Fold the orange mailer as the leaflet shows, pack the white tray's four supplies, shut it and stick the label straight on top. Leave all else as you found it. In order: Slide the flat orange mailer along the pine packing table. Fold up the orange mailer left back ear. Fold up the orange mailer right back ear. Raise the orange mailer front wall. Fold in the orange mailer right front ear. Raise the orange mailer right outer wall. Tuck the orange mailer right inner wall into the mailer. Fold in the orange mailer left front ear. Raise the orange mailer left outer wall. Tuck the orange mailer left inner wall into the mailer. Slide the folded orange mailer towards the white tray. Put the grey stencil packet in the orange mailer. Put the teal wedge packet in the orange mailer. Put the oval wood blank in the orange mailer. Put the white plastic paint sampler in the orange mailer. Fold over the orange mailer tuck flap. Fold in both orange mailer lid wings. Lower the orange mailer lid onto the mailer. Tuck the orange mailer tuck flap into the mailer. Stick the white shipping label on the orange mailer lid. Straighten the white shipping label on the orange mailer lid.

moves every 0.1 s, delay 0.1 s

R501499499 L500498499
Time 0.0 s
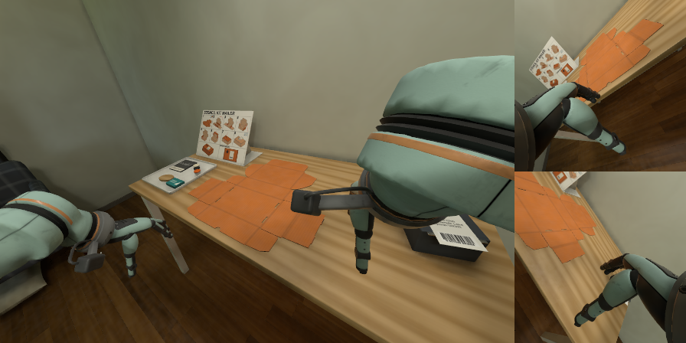C528 R530554296500600500536500593081t513490603i518589604m503590605e589501241 L431578317500600500465500407081t513510603i518411604m503410605e365558254 E521512

R500495498 L500495498e499493500
R500488497501500500500e498490496 L500488497501500500500e499483497
R500480496e496481493 L500480497e498472496
R500474496501500500500e495476492 L500474497e498466497
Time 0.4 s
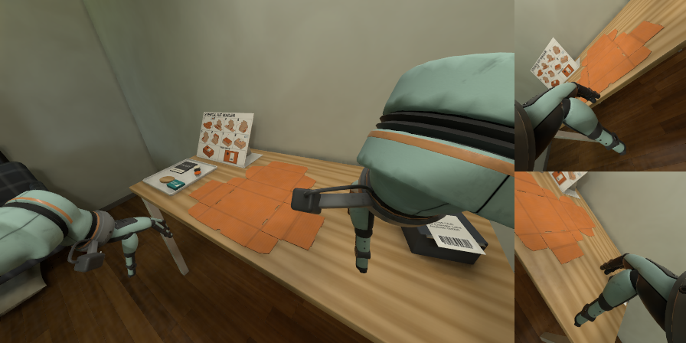C527 R531553298500600501536499593081t513490603i518589604m503590605e588500240 L432578319500600500464501407081t513510603i518411604m503410605e365556255 E521512

R500473497e495475492 L500472497e499464498
R501476499e495477494 L501475498e499466498
R501479500e496479495 L501479499e499468498
R501481500e496479496 L501480500e499469497
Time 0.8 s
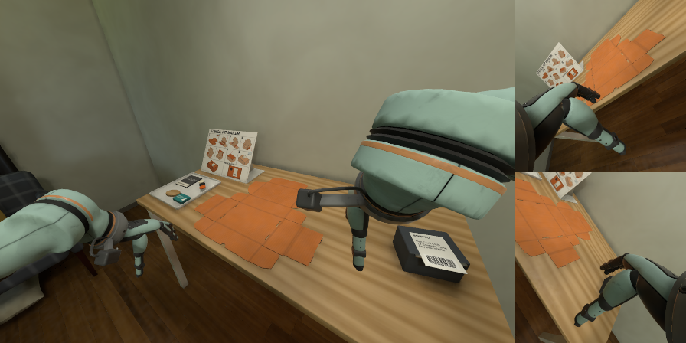C524 R534556305500600501537499593081t513490603i518589604m503590605e589503244 L435581327500600500464501407081t513510603i518411604m503410605e368555263 E521512

R501480499e496478495 L501479499e499468497
R501478499e495477495 L500477499e500467497
R501478499e495478495 L500478499e500467498
R501481499e496480496 L501480499e500469499
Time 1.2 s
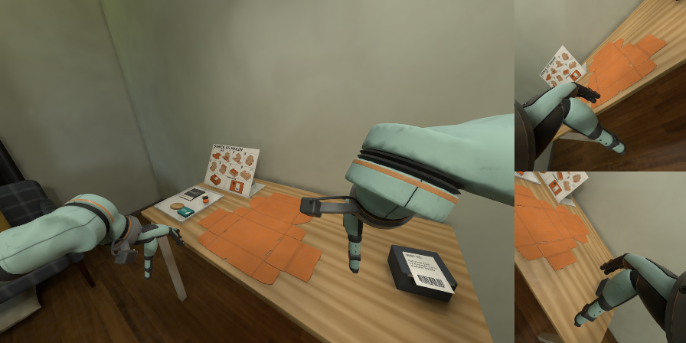C521 R537559312500600501537499593081t513490603i518589604m503590605e590505248 L438584334500600500463500407081t513510603i518411604m503410605e371553269 E521512

R501484500e496482498 L501483500e501469499
R502488501499500500500e496484499 L501487500500500500500e501471499
R502495500e498491500
R501499499 L501498499500500500500
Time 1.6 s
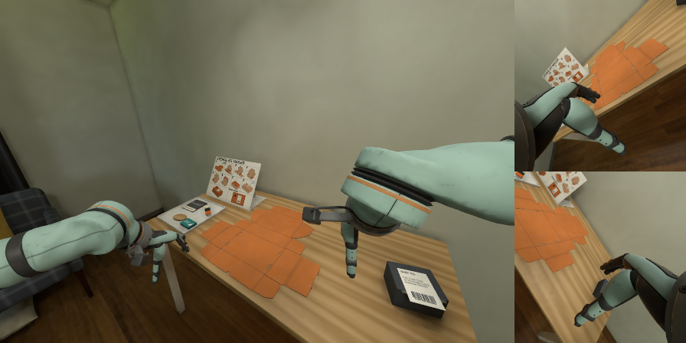C519 R540565318500600500537500593081t513490603i518589604m503590605e590508252 L441589340500600500463500407081t513510603i518411604m503410605e373552274 E521511

hold
hold
hold
hold
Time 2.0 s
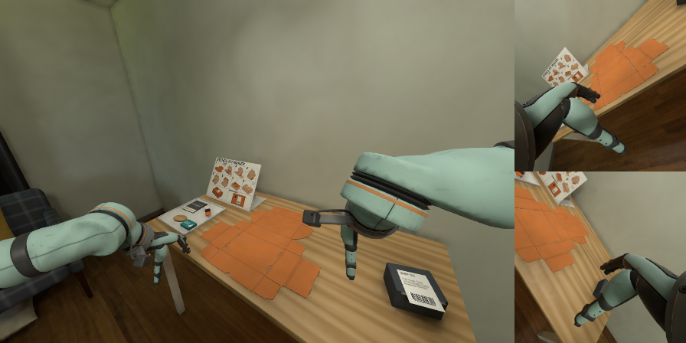C519 R540565317500600500537500593081t513490603i518589604m503590605e590508251 L441589340500600500463500407081t513510603i518411604m503410605e373551273 E521512

R500498498 B501503499
B502508498
B503515496
R498498501500500500500 B505522494
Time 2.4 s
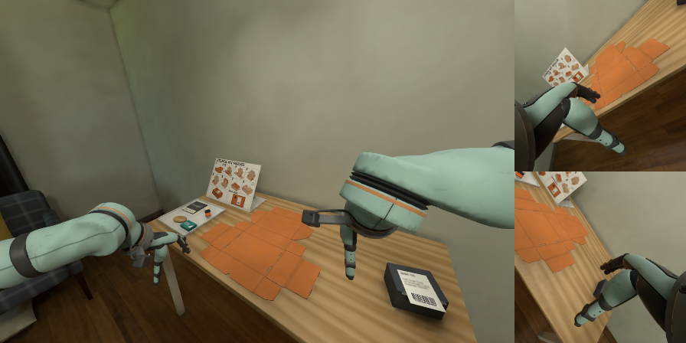C519 R539565318500600500537500593081t513490603i518589604m503590605e589508252 L441589340500600500463500407081t513510603i518411604m503410605e371552274 E521512

B507528491
B508534490
B510540488
B511546487
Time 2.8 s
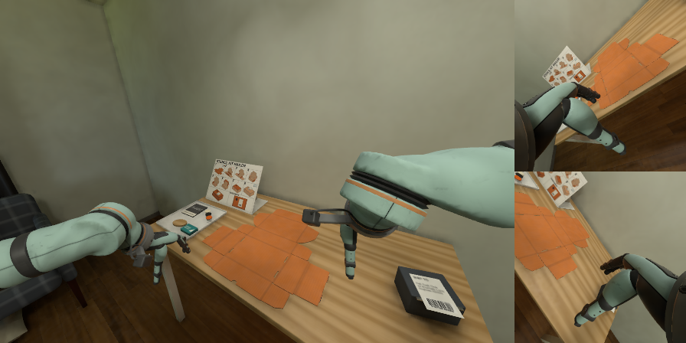C519 R539565318500600500537500593081t513490603i518589604m503590605e590508252 L441589340500600500463500407081t513510603i518411604m503410605e372552274 E521512

B512551485
B514555484
B515559483
B515562482
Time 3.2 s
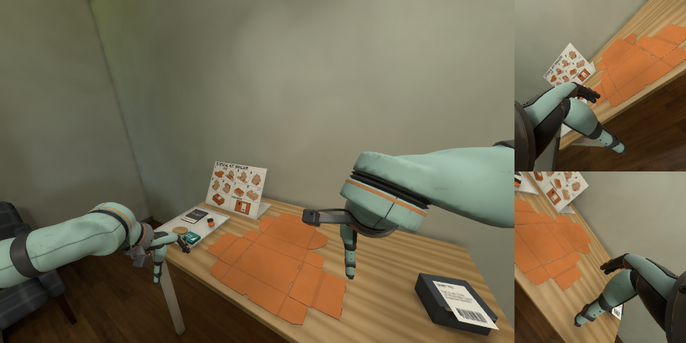C519 R539565318500600500537500593081t513490603i518589604m503590605e590508252 L441589340500600500463500407081t513510603i518411604m503410605e372551274 E521512

R500499499 B516565481
B517567480
B517568480
B517569480
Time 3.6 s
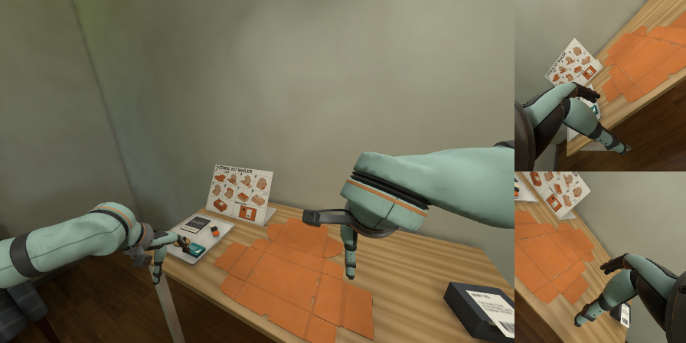C519 R540565318500600500537500593081t513490603i518589604m503590605e590508252 L441589340500600500463500407081t513510603i518411604m503410605e373552274 E521512

B517569480
B517568480
B517567480
B516565481
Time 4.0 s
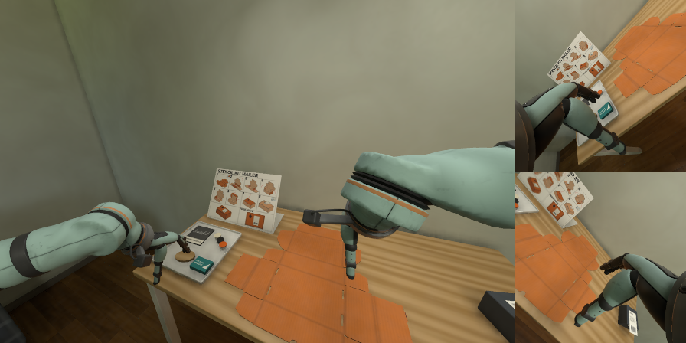C519 R540565318500600500537500593081t513490603i518589604m503590605e591508251 L441589340500600500463500407081t513510603i518411604m503410605e373551274 E521512

B516562482
B515559483
B514555484
B512550485
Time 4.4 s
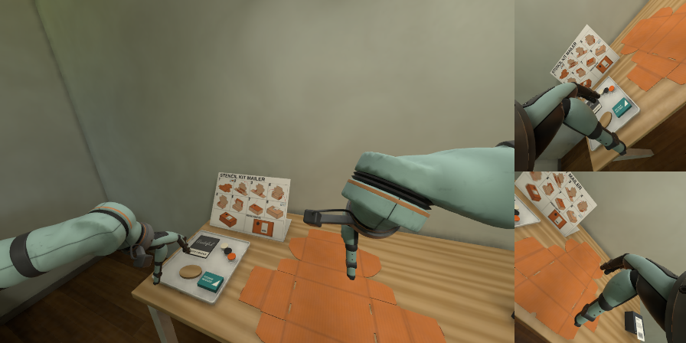C519 R540565317500600500537500593081t513490603i518589604m503590605e591508251 L441589339500600500463500407081t513510603i518411604m503410605e373551273 E521512

B511545487
B510540489
B508535490
B506528491
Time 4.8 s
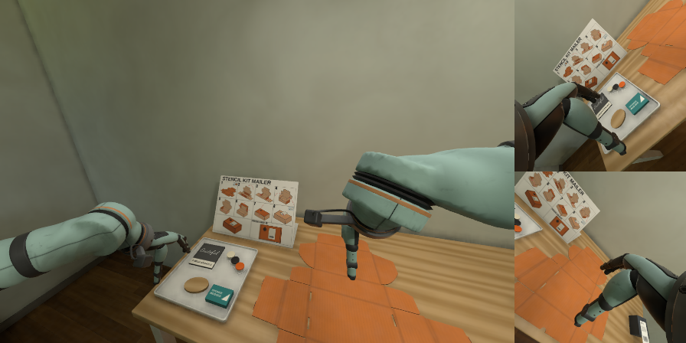C519 R540565317500600500537500593081t513490603i518589604m503590605e591508251 L441589339500600500463500407081t513510603i518411604m503410605e373551273 E521512

B505521493
B504515496
B502508498
hold
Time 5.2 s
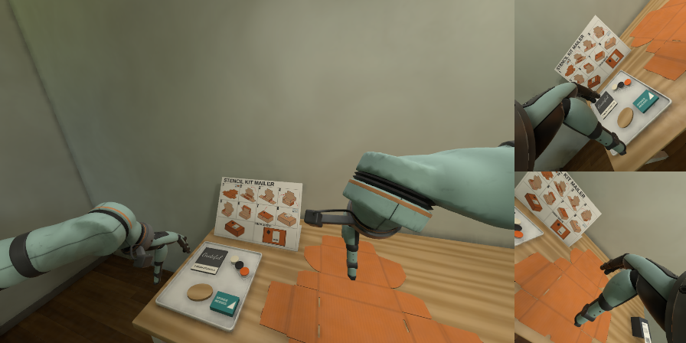C519 R540565317500600500537500593081t513490603i518589604m503590605e592508250 L442589339500600500463500407081t513510603i518411604m503410605e374551273 E521512

hold
hold
hold
hold
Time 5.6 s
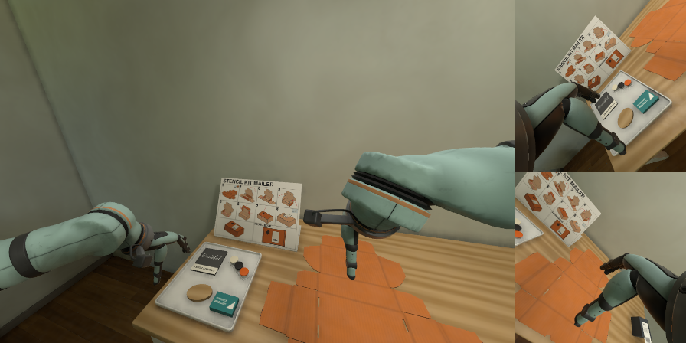C519 R540565318500600500537500593081t513490603i518589604m503590605e590508252 L441589340500600500463500407081t513510603i518411604m503410605e372552274 E521512

hold
hold
hold
E499501
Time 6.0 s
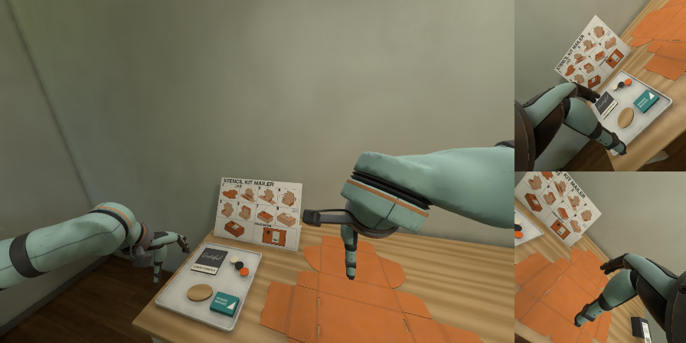C519 R540565318500600500537500593081t513490603i518589604m503590605e591508251 L441589339500600500463500407081t513510603i518411604m503410605e373552273 E521512

E490516
E472545
E452578
E437601
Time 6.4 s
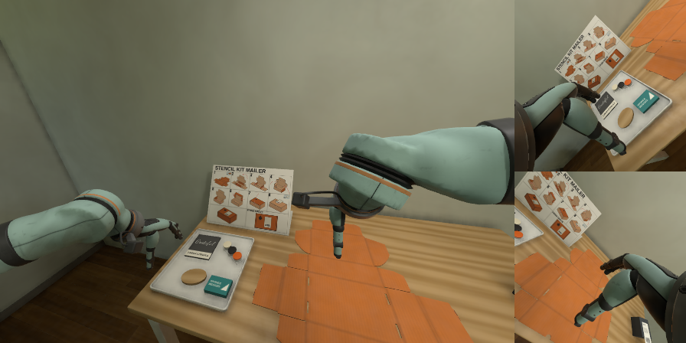C528 R531561322500600500528500596081t513490603i518589604m503590605e588504261 L430586334500600500472500404081t513510603i518411604m503410605e369548262 E516521

E434606
E443591
E463559
hold
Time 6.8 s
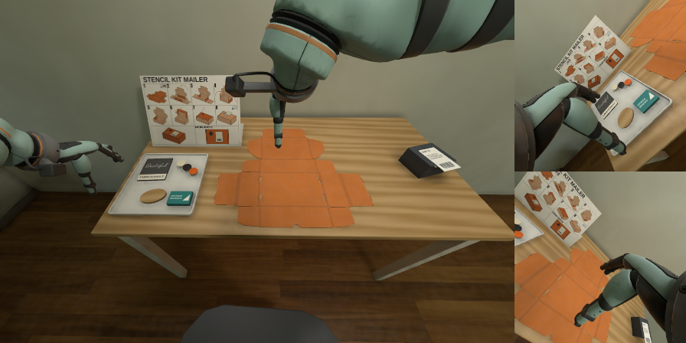C552 R506553332500600500503500600081t513490603i518589604m503590605e576496287 L406577318500600500498500400081t513510603i518411604m503410605e364540232 E501544

hold
hold
hold
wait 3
L498498500501499500500
